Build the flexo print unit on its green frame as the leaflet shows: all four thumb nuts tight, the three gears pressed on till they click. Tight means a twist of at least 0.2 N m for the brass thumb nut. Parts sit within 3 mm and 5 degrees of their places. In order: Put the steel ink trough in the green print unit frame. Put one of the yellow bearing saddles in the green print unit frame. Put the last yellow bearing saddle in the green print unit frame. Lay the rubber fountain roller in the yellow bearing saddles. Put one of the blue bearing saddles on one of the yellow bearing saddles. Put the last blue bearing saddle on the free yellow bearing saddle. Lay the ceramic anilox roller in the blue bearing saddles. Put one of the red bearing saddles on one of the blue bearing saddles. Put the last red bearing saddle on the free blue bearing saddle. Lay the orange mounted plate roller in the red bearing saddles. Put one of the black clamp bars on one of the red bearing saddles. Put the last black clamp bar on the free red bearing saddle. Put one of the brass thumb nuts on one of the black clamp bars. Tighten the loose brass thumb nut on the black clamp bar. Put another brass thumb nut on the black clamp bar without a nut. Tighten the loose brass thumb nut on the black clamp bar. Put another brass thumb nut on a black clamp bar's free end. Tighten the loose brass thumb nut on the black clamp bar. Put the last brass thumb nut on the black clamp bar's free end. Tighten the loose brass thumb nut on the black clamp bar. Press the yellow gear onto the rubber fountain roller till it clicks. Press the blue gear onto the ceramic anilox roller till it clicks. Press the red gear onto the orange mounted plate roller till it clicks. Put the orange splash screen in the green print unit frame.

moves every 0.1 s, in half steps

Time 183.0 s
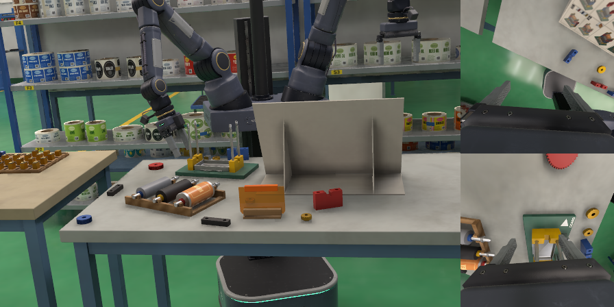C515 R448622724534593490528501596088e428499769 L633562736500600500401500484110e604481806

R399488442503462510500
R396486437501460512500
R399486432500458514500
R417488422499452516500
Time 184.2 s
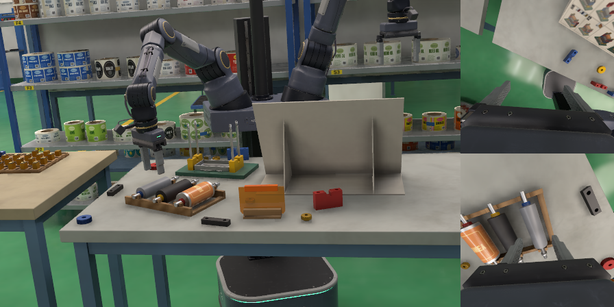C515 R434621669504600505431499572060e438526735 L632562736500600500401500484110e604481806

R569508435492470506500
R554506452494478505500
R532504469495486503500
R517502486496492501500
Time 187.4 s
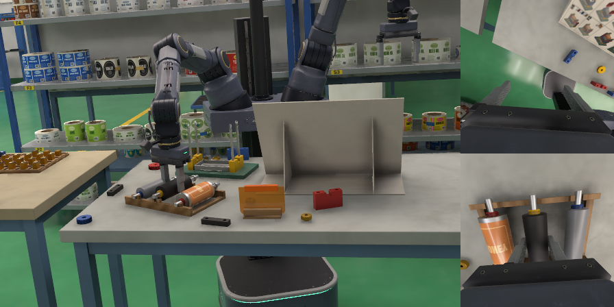C515 R447630657500600500418500557044e447535727 L632563736500600500401500484110e604481806

R524426554500460500500
R529426571500448500500
R533426577500440500500
R537426579500436500500
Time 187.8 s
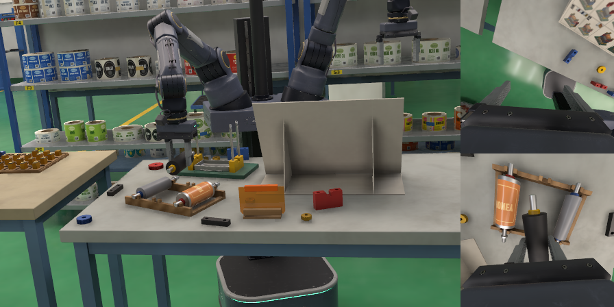C515 R453615671500600499403500523044e443517738 L632562736500600500401500484110e604481806

R537424582502436499500
R538424584502436499500
R537424582502436499500
R537424582500436500500
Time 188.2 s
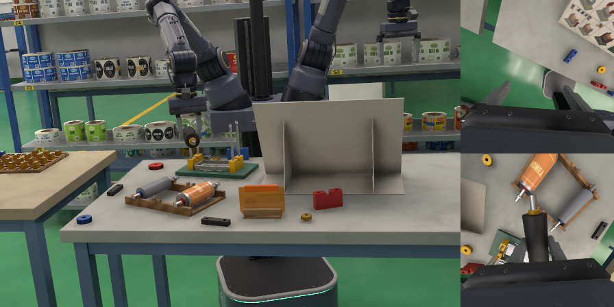C515 R461600688500600500403500477044e441501753 L632562736500600500401500484110e604481806

R535428583500436500500
R536440585502434499500
R537454582502434499500
R537478582500436500500
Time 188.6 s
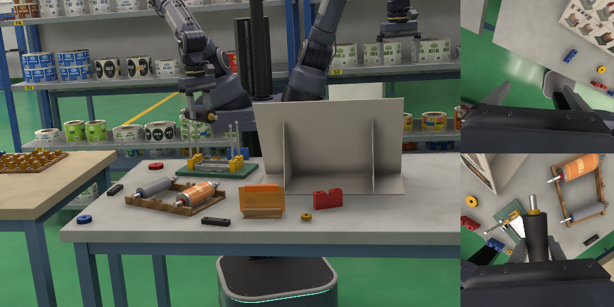C515 R469588705501600500425500434044e441491768 L633562736500600500401500484110e604481806

R536504580500438500500
R531532571502444499500
R525556559502454499500e492508489
R514586534500474500500e488528452
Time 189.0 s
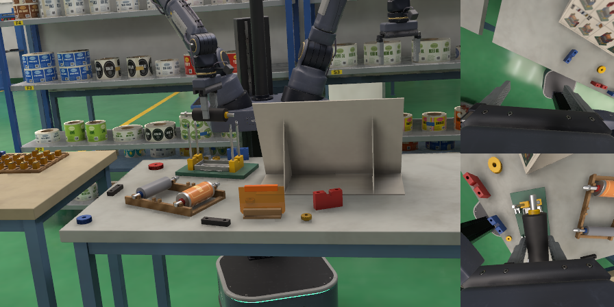C515 R476594720501600500457500410044e441489772 L633562736500600500401500484110e604481806

R505610514e490546424
R501610504e497552421
R500598503
R500574503
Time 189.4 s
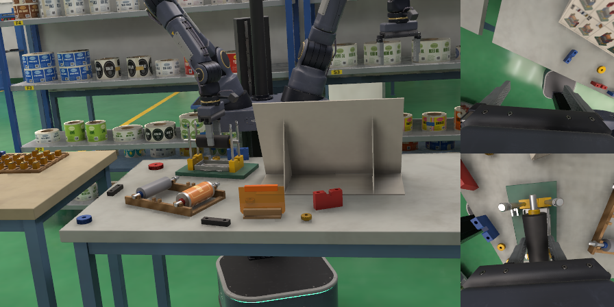C515 R476618721501600500461501408044e439499756 L633563736500600500401500484110e604481806

R500548503
R498520501
hold
hold
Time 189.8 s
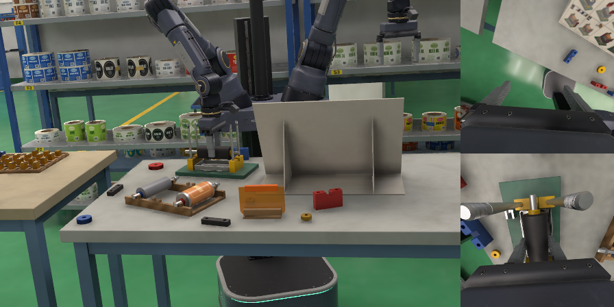C515 R476625721501600500461500408044e440503751 L633562736500600500401500484110e604481806

hold
hold
hold
R501498502
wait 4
R497500502501500502500
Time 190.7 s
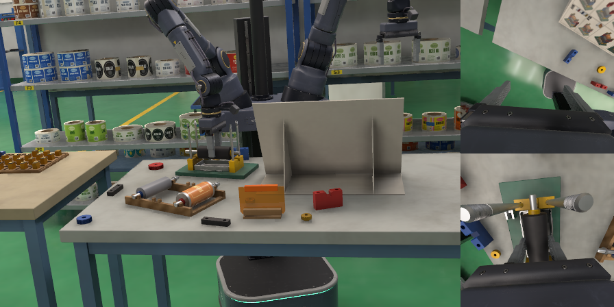C515 R476625721500600500461500408044e441503751 L633562736500600500401500484110e604481806

R497504502
R498506501
R498506501
R500508503
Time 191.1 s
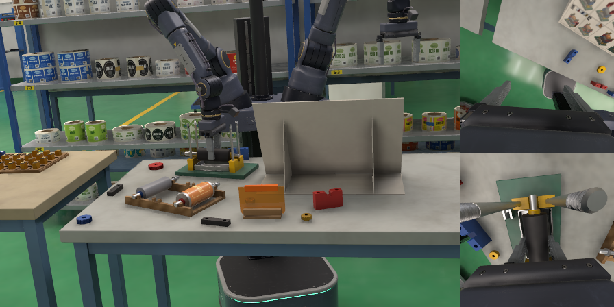C515 R476627721500600501461500408044e441504750 L633562736500600500401500484110e604481806

R500508503
R501508502
R501508502
R500508503
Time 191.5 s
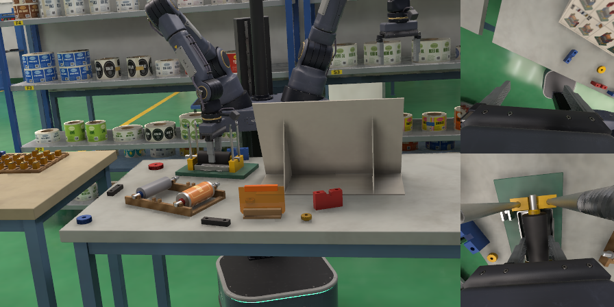C515 R476630721500600501461501408044e441506748 L633562736500600500401500484110e604481806

R500506503
hold
R501498502
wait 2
R498500501500500500515
R498500501500500500511
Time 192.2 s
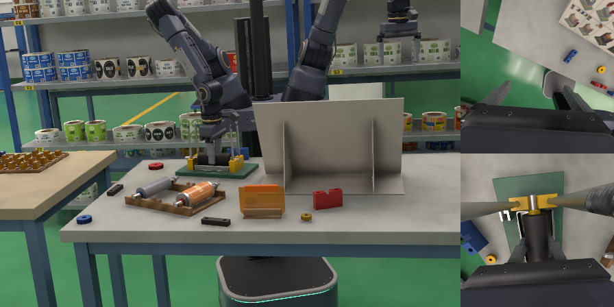C515 R476631721500600501461500408044e441506747 L633562736500600500401500484110e604481806

hold
hold
hold
hold
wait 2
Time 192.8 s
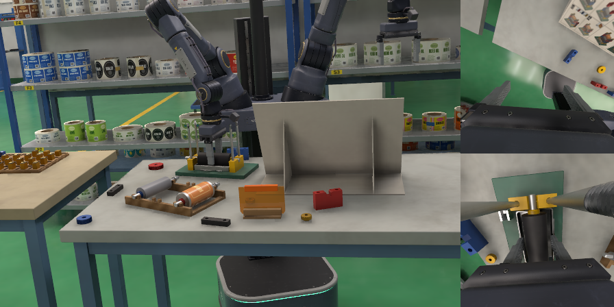C515 R476631721500600501461500408055e441507747 L633563736500600500401500484110e604481806

R500470503 L487522495506488501486
R497438500500506500515 L471550487511476502500
R480414490498522501500 L456574480515466504500
R462398481500538500500 L444592474517456507500
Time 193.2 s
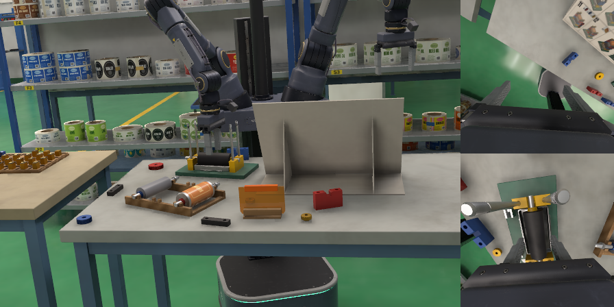C515 R474620720500600500454500411055e440500755 L627572733498600507405500469109e604483797

R453390475500548500500 L439600470519450509500
R449388473500554500500 L436602469518450512500
R447386471500556500500 L436602469518450514500
R447386471500554500500 L435602468516450516500
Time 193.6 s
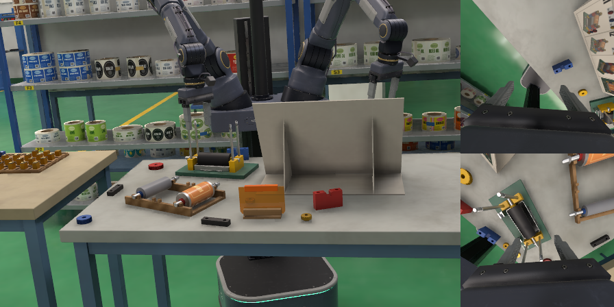C515 R463596714500600500425500434070e440489772 L614594726485597519423500436096e602492776

R449388473500554500500 L436600465514450517500
R449392473500552500500 L438596465512452516500
R453400475500548500500 L443588469509456516500
R459414480500542500500 L451574473506462515500
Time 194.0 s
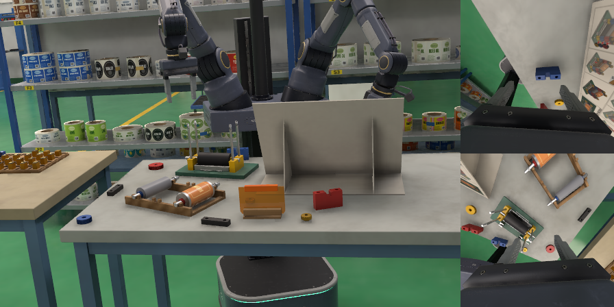C515 R453573708500600500406500467070e442485781 L600615719467592520450501413096e603506760

R470436485500532500500 L465556478504472512500
R479458491501522502500 L477536485501482509500
R489478495 L488516494499490506500
L497504500
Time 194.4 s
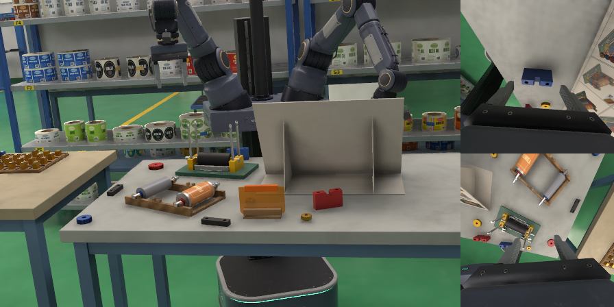C515 R448563706500600500401500484070e442485782 L595625715458589517464500407096e604513755

R500498503500500500500
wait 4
L501498502
hold
hold
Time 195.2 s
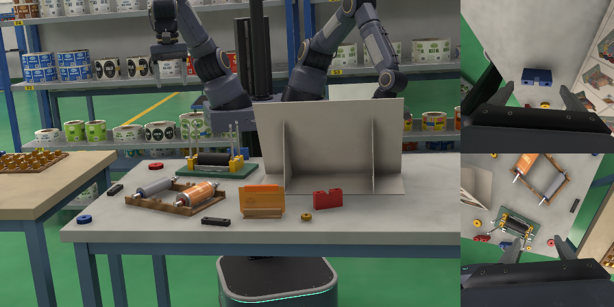C515 R448563706500600500401500484070e442485782 L595625715457589516464500407096e605513755

L493520507500500500492
L484542512
L479546512
L481536508
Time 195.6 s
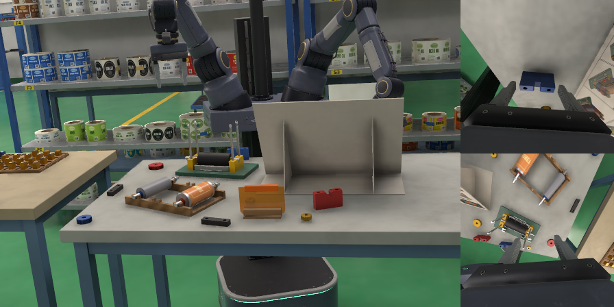C515 R448563706500600500401500484070e442485782 L592631717457589516464500407088e604516753

L491518504
hold
hold
L500498503499500498460
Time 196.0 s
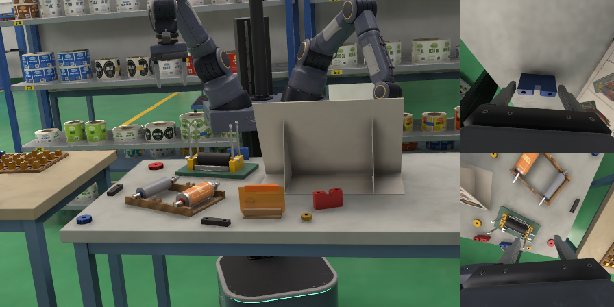C515 R448563706500600500401500484070e442485782 L591634717458589516464500407088e604518752

L500498503499500498460
L501498502500500500460
L501500502500500500460
L501500502500500500490
L501500502500500500490
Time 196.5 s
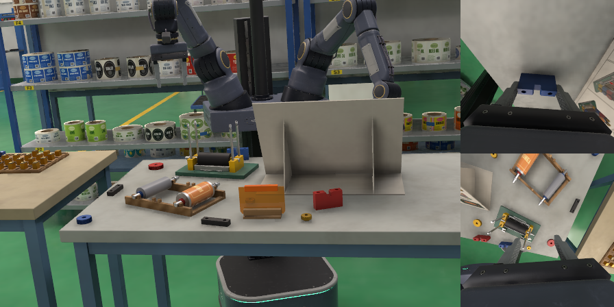C515 R448563706500600500401500484070e442485782 L591634717458589516464500407075e604517752

L501500502500500500490
hold
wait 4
L488474501
L471450501
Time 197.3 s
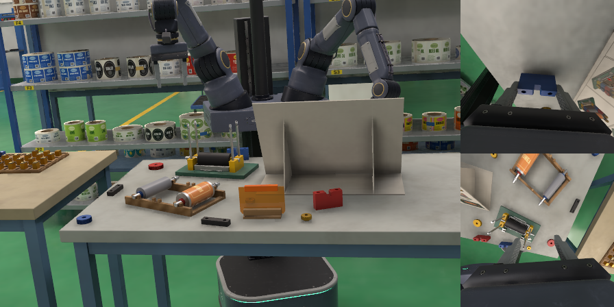C515 R448563706500600500401500484070e442485782 L589630717458589516464500407075e604516752

L438440500
L407446498
L389448496
L383446495501502502500
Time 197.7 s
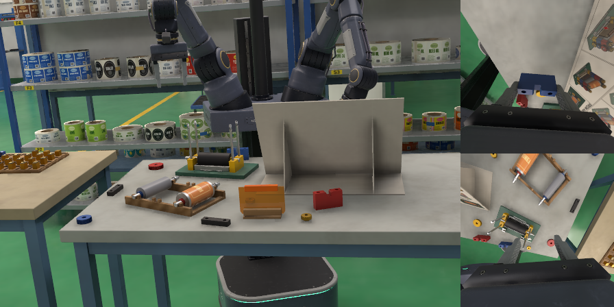C515 R448563706500600500401500484070e442485782 L569619716458589516464500407075e594507756

L380444495
L382448496500502500500
L379446496
L383446495
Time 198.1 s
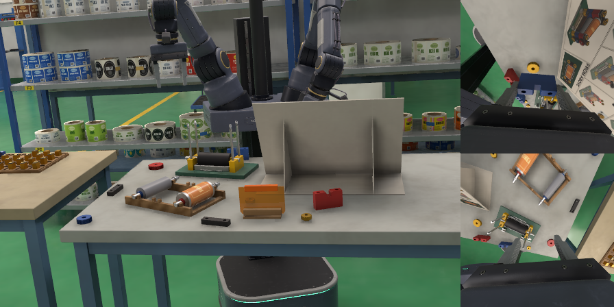C515 R448563706500600500401500484070e442485782 L543608715459589517463500407075e581500759

L383446495
L384448497501502502500
L384448497
L384448497498502501500e432498512
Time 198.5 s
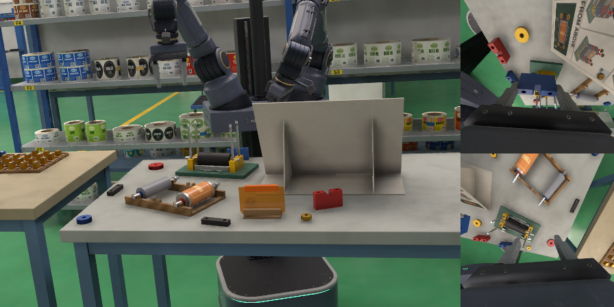C515 R448563706500600500401500484070e442485782 L518597713458589518462501408075e568498762

L392450497498502501500
L407458498
L433468499
L457478499
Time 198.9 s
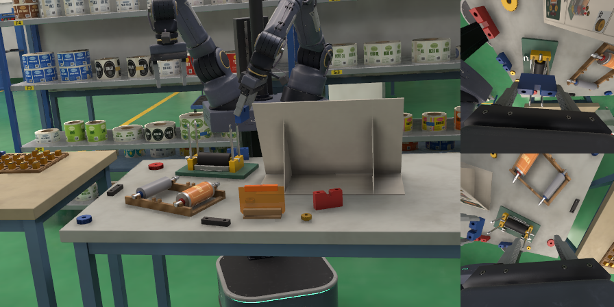C515 R448563706500600500401500484070e442485782 L499589713459589518461500408075e556499764

L478486501
hold
hold
hold
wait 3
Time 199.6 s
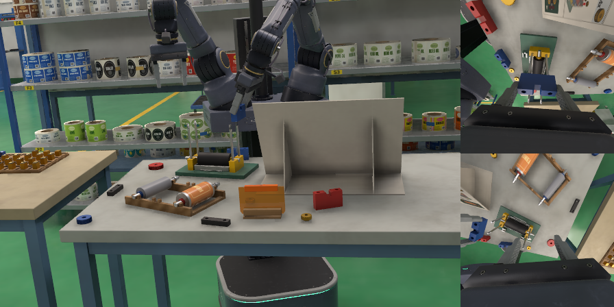C515 R448563706500600500401500484070e442485782 L498588712458589518461500408075e555499764

L489500505499502498500
L479500508
L478506511
L486510508498500501500
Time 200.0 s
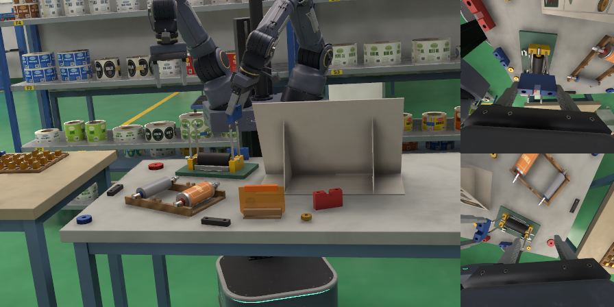C515 R448563706500600500401500484070e442485782 L494588713459590518460500408075e552500764

hold
L500500503
hold
hold
L502502503
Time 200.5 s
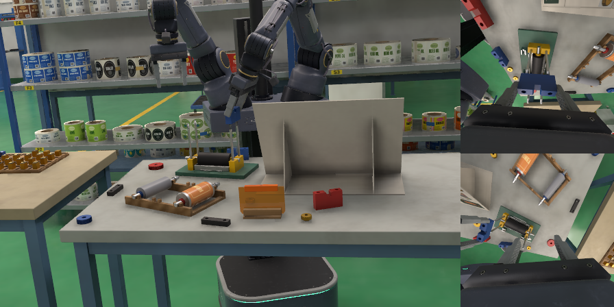C515 R448563706500600500401500484070e442485782 L493590714459589517460500408075e552500764

L502506503
L502508503
L502510503
L502510503
